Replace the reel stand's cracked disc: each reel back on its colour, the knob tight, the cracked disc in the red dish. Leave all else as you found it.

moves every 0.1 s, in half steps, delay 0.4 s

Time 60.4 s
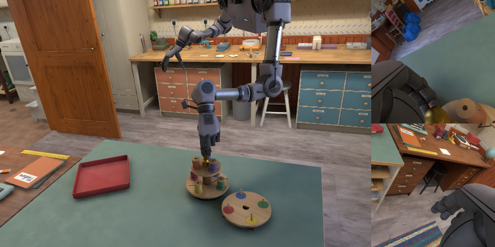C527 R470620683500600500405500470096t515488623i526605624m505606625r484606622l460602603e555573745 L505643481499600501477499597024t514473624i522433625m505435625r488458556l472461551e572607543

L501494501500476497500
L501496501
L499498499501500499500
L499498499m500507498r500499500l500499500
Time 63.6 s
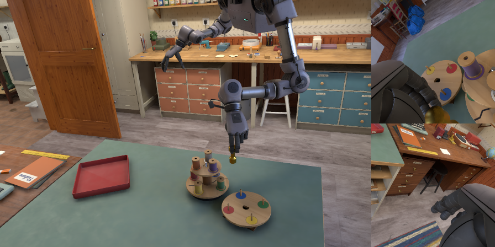C527 R470620683500600500405500470096t515488623i526605624m505606625r484606622l460602603e555573745 L537653491500600502492498600024t514473624i522433626m505435625r488457556l472460551e611607547

L503544500
L500526500
L500510500
L500502500
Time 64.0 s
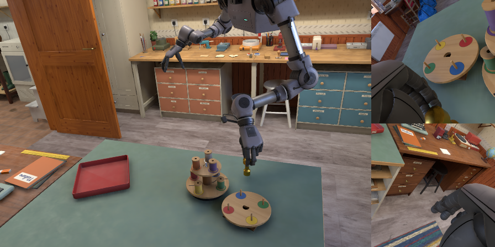C527 R470620683500600500405500470096t515488623i526605624m505606625r484606622l460602603e555573745 L547667491500600500485500599024t514473624i522433626m505435625r488457556l472460551e617605550

L500500500500498500500
hold
hold
Lt503485496i499509497m500505498
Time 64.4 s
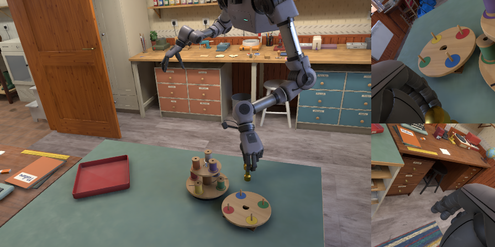C527 R470620683500600500405500470096t515488623i526605624m505606625r484606622l460602603e555573745 L547672491500600500485500599024t514473624i522433626m505435625r488457556l472460551e615606552

Lt501495499i500503499m500502499
Lt500501500i500499500m500499500
hold
Li500499500m500499500
Lt500501500i500499500m500499500
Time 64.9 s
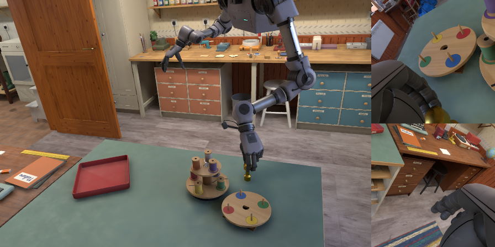C527 R470620683500600500405500470096t515488623i526605624m505606625r484606622l460602603e555573745 L547672491500600500484500599025t515474624i522433625m505435625r488457556l472460551e615606552

Lt500503500i500497500m500497500
Lt500507500i501493500m500492500r500501503l500501502
Lt500507500m500491500r500502506l500501504
Lt500504500m500494500r500503507l500501504
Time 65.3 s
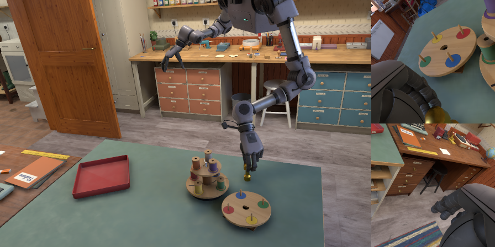C527 R470620683500600500405500470096t515488623i526605624m505606625r484606622l460602603e555573745 L547672491500600500484500599028t515476624i522431626m505433625r488457556l472460551e615606552

Lr500502506l500501505
Lr500501504
L500496500r500500503l500501503
L500476500l500501502
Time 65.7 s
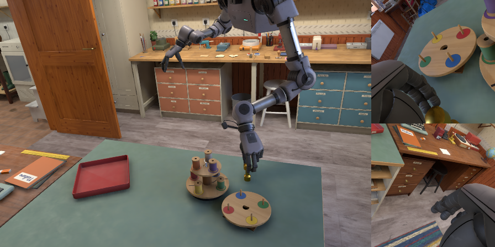C527 R470620683500600500405500470096t515488623i526605624m505606625r484606622l460602603e555573745 L547672491500600500484500599042t514482624i523425626m505425625r488458560l472461554e615606552

L497454500499502499500
L487436499496504499500
L473432500494506500500
L455446502487514499500
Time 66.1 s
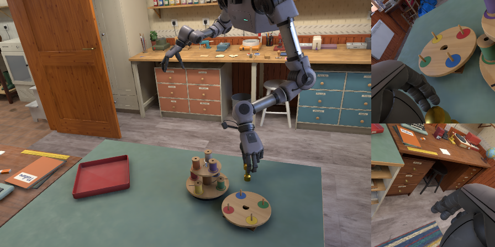C527 R470620683500600500405500470096t515488623i526605624m505606625r484606622l460602603e555573745 L547671491500600501484500599043t514482624i523424626m505424625r489460565l473462558e616606551

L442466504479524500500
L432476506476528500500
L431478505476526500500
L427478503475526501500
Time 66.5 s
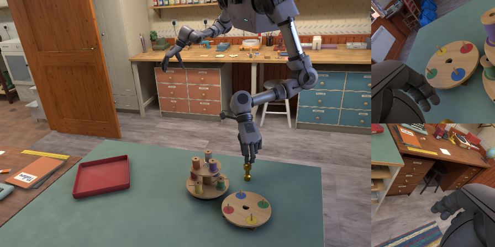C527 R470620683500600500405500470096t515488623i526605624m505606625r484606622l460602603e555573745 L544659491500600498487502599043t514482624i523424626m505424625r489460566l473462559e616606550

L428478505475528504500
L429478503476528505500
L432478503478526507500
L445482501482520505500
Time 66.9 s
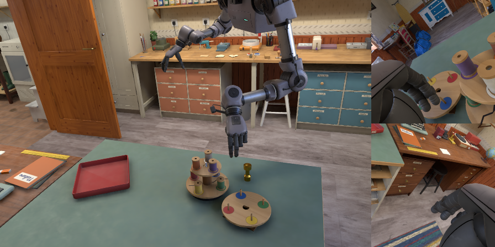C527 R470620683500600500405500470096t515488623i526605624m505606625r484606622l460602603e555573745 L530652491499598481505519598043t514482624i523424626m505424625r489460566l473462559e607609558

L463490502486514503500
L482496499492508503500
L494498500
hold
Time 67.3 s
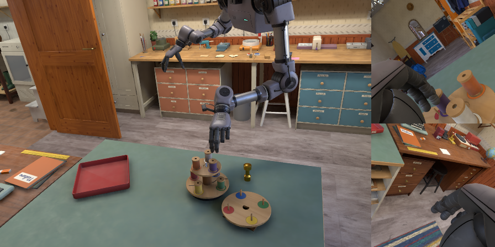C527 R470620683500600500405500470096t515488623i526605624m505606625r484606622l460602603e555573745 L514647491491593464524537590043t514482624i523424626m505424625r489460566l473462559e600611562

hold
L501518499501502501500t501501500i500499500m500498500
L501538499t501502500i500498500
L503550500
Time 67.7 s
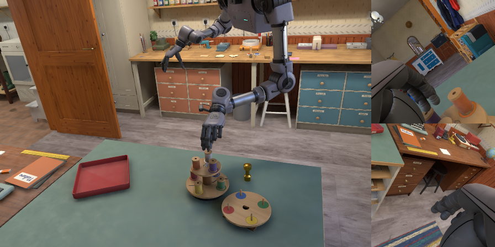C527 R470620683500600500405500470096t515488623i526605624m505606625r484606622l460602603e555573745 L509645491487590459529544585043t514482624i523424626m505424625r489460566l473462559e598611563

L500550503t500501500
L499542501
L500532500
L501518499
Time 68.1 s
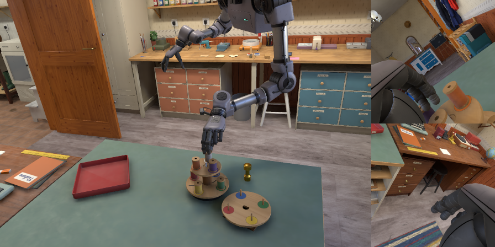C527 R470620683500600500405500470096t515488623i526605624m505606625r484606622l460602603e555573745 L509651491486590459530543585046t515483624i523423626m505423625r489460566l473462559e599611563

hold
L500500500
hold
Lt500498500i500502500m500502500
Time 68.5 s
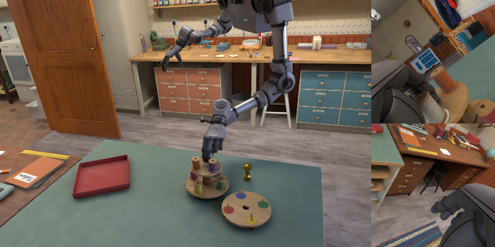C527 R470620683500600500405500470096t515488623i526605624m505606625r484606622l460602603e555573745 L509659491486590459529543585047t515484624i523422626m505422625r489460566l473462559e597611562

Lt500494500i499506500m500505500
L499500499t500491500i499509500m500509500
Lt500489500i499511500m500510500
Lt500489500i499511500m500511500
Lt500499500i500501500m500501500
Lt501494498i500501499m500501498r500500499l500500499
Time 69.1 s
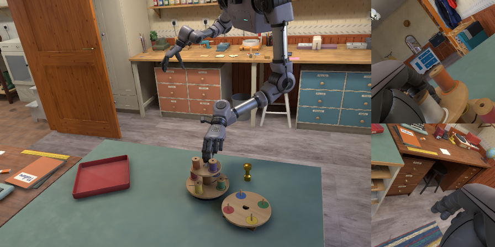C527 R470620683500600500405500470096t515488623i526605624m505606625r484606622l460602603e555573745 L509659491486590459529543585040t515481624i523426626m505426625r489460566l473462559e597611562

Lt501489496i500503498m500503497r500500497l500500498
Lt501485496i500506498m500506497l500500497
Li499507498m500506498r500500497
Li499508498m500507498r500500497l500500498
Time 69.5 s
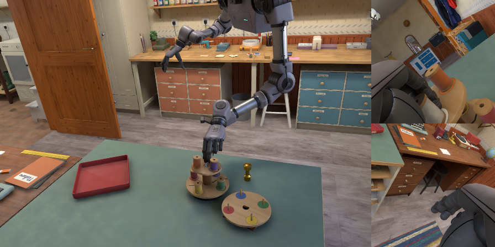C527 R470620683500600500405500470096t515488623i526605624m505606625r484606622l460602603e555573745 L509659491486590459530543585030t515478625i522433626m505432626r489460566l473462559e597611562

Ll500500498
Lt501486497r500500497l500500498
L500496500r500499497l500500498
L500484500l500499498
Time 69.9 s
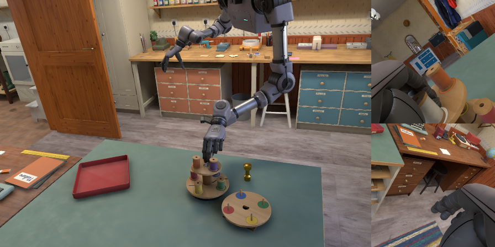C527 R470620683500600500405500470096t515488623i526605624m505606625r484606622l460602603e555573745 L509660491486590459530543585029t515476624i522432625m505431625r489460562l473462556e597611562

L500468500
L501456501r500499498l500499498
L503452503
L508460512500502500500
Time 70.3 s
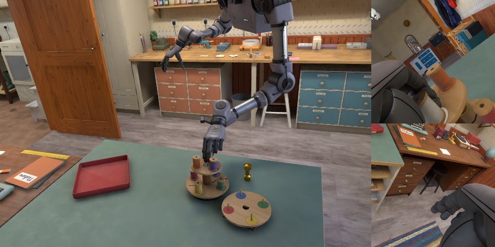C527 R470620683500600500405500470096t515488623i526605624m505606625r484606622l460602603e555573745 L509659491486590459530543585029t515476624i522432625m505432625r488459559l473462554e597611562

L515474525501506499500t502486497r500499499l500499499
L529500543501510499500
L539518555501514499500
L550530570503518497500
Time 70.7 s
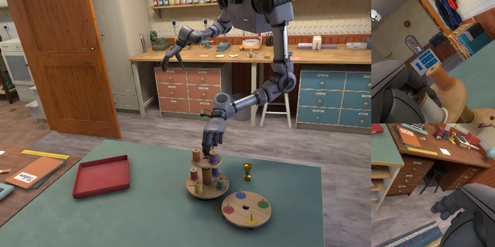C527 R470620683500600500405500470096t515488623i526605624m505606625r484606622l460602603e555573745 L509649492486590459530543585029t515476624i522432625m505432625r488458557l473461552e600611563

L553536578503520497500
L556538581503520497500
L556538581503520497500
L556538581506522497500
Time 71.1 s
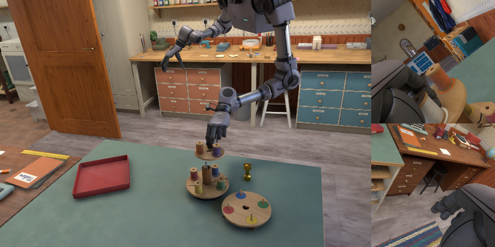C527 R470620683500600500405500470096t515488623i526605624m505606625r484606622l460602603e555573745 L516650502484591462538541583029t515476624i522432625m505432625r488457556l472460551e611609573

L553542578506522497500
L548554569503520497500
L536564552501516499500
L523570532503508500500
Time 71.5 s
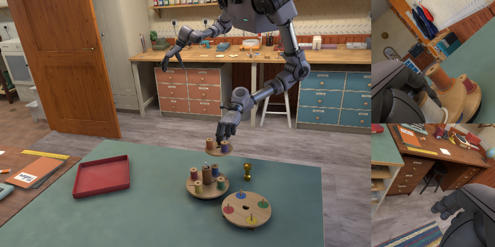C527 R470620683500600500405500470096t515488623i526605624m505606625r484606622l460602603e555573745 L527657518481592466549539578029t515476624i522432625m505432625r488457556l472460551e622604582

L512570519
L505560510
L501546501
L500532497
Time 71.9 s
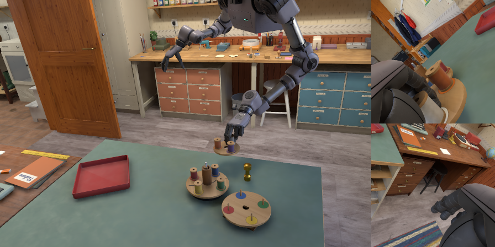C527 R470620683500600500405500470096t515488623i526605624m505606625r484606622l460602603e555573745 L538671534479593471562536570029t515476624i522432625m505432625r488457556l472460551e632598585

L500520500
L500510500
hold
hold
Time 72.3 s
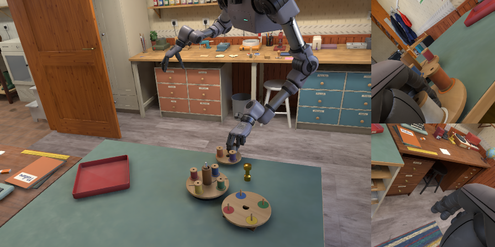C527 R470620683500600500405500470096t515488623i526605624m505606625r484606622l460602603e555573745 L539683536479593472562536570029t515476624i522432625m505432625r488457556l472460551e628601581

hold
Lt500490498i500506499m500504499
L500500500t500496500i500502500m500501500
Lt500501500i500499500m500499500
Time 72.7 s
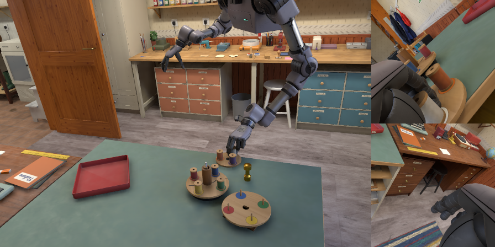C527 R470620683500600500405500470096t515488623i526605624m505606625r484606622l460602603e555573745 L539685536479594472562535570029t515476624i522432625m505432625r488457556l472460551e628601581

hold
Li500499500m500499500
Lt500500499i500499500
Lt500502500i500497500m500497500
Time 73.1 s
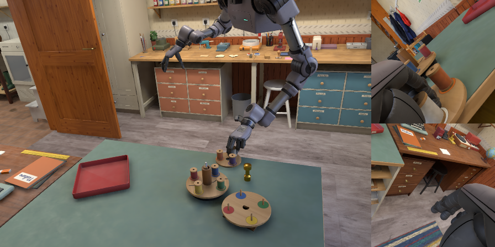C527 R470620683500600500405500470096t515488623i526605624m505606625r484606622l460602603e555573745 L539685536479594472562535570031t515477625i522431626m505431625r488457556l472460551e628601581

Lt500506500i501494500m500495500r500501503l500501502
Lt500505500m500495500r500501505l500501504
Lt500503500r500501505l500501504
Lm500498500r500501505l500501505
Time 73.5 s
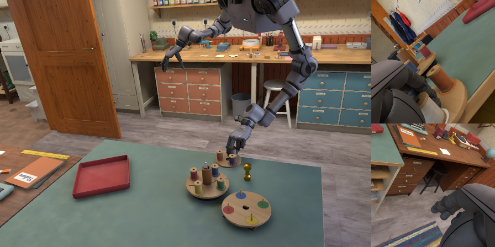C527 R470620683500600500405500470096t515488623i526605624m505606625r484606622l460602603e555573745 L539685536479594472562535570034t515478624i523430626m505430625r488457556l472460551e628601581

Lt500499500r500501505l500501504
L500496500r500501504l500501504
L500476500r500501503
L500454500
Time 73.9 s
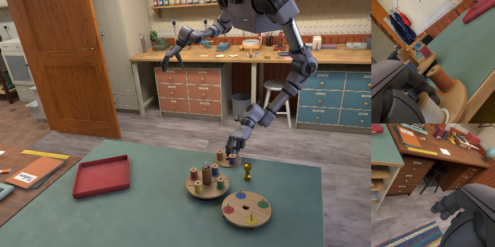C527 R470620683500600500405500470096t515488623i526605624m505606625r484606622l460602603e555573745 L539685536479594472562535570043t515483624i523424626m505425625r488459561l473462556e628601581

L500430500
L499414499
L491404486
L483410471500502500500
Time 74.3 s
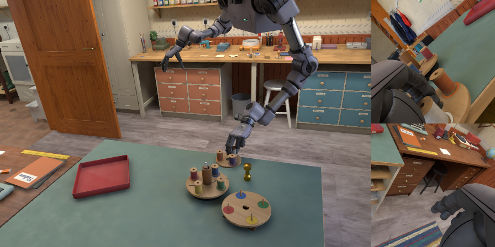C527 R470620683500600500405500470096t515488623i526605624m505606625r484606622l460602603e555573745 L539681536479594472562535570043t515482624i523424626m505424625r489460566l473463559e629600581

L474426454503512494500
L468446443507522490500
L460464434508528488500
L456478427509530487500
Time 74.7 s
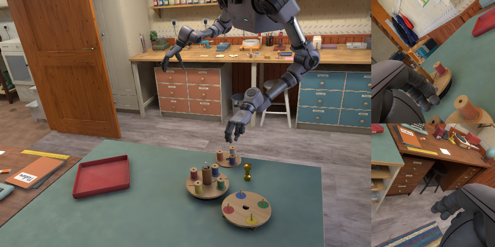C527 R470620683500600500405500470096t515488623i526605624m505606625r484606622l460602603e555573745 L537660533478594473562535570043t515482624i523424626m505424625r489460566l473463559e633595590

L450486419509532487500
L444488413511534485500
L445490412511532485500
L444490411508532485500
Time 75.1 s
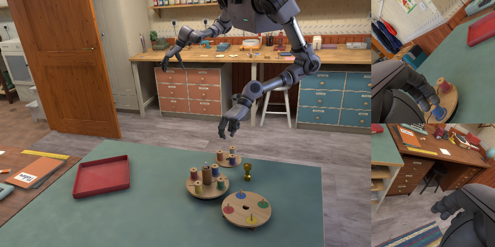C527 R470620683500600500405500470096t515488623i526605624m505606625r484606622l460602603e555573745 L529651519481597483577525558043t515482624i523424626m505424625r489460566l473463559e630601573

L445490412506530484500
L445492412506530484500
L451498423506528487500
L462510441505524488500
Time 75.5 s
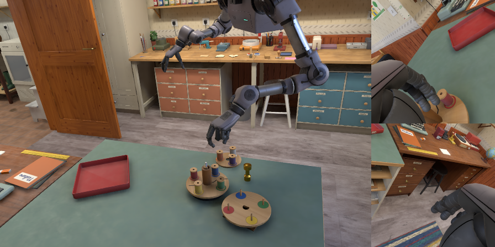C527 R470620682500600500405500470096t515488623i526605624m505606625r484606622l460602603e555573745 L517649500489599494592513538043t515482624i523424626m505424625r489460566l473463559e622599537

L476528464504514493500
L488538484
L498528496
L500510500
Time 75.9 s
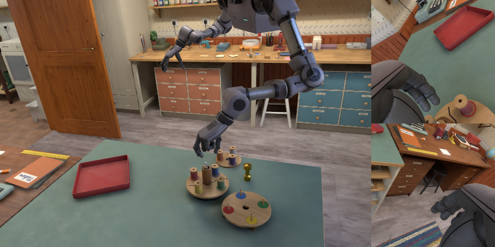C527 R470620683500600500405500470096t515488623i526605624m505606625r484606622l460602603e555573745 L507649483499600499598501518043t515482624i523424626m505424625r489460566l473463559e606595519

hold
hold
L500502500500502500500
hold
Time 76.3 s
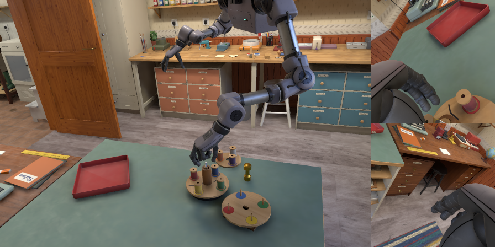C527 R470620683500600500405500470096t515488623i526605624m505606625r484606622l460602603e555573745 L505655481500600500599500516043t515482624i523424626m505424625r489460566l473463559e601597520

L500506500t500502500i500498500m500498500
L501518499
L501530499
L500536500
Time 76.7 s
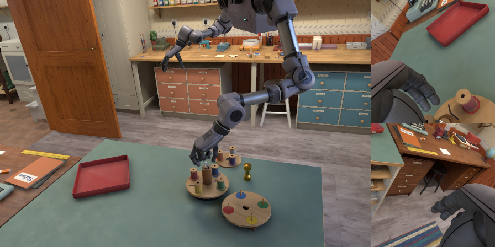C527 R470620683500600500405500470096t515488623i526605624m505606625r484606622l460602603e555573745 L505655481500600500599500515043t515482624i523424626m505424625r489460566l473463559e601597520

L499534501
L499526501
L501516499
L501508499
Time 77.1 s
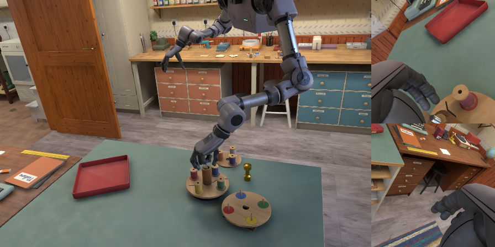C527 R470620683500600500405500470096t515488623i526605624m505606625r484606622l460602603e555573745 L505661481500600500599500515046t515484624i523423626m505422625r489460566l473463559e599599522

hold
hold
hold
Lt500496500i500504500m500503500
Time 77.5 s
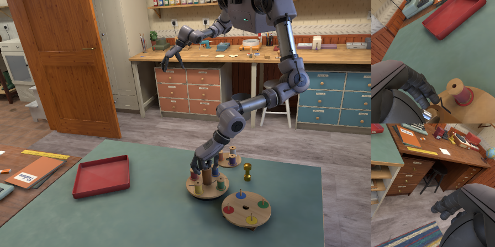C527 R470620683500600500405500470096t515488623i526605624m505606625r484606622l460602603e555573745 L505665481500600500599500515046t515484624i523423626m505422625r489460566l473463559e598600524

Lt500493500i499507500m500507500
Lt500490500i499507500m500510500
Lt500496500i499506500m500505500
Lt500497500i500505500m500505500
Li500502500m500501500
Lt501491498i500504498m500504498r500500498l500500498
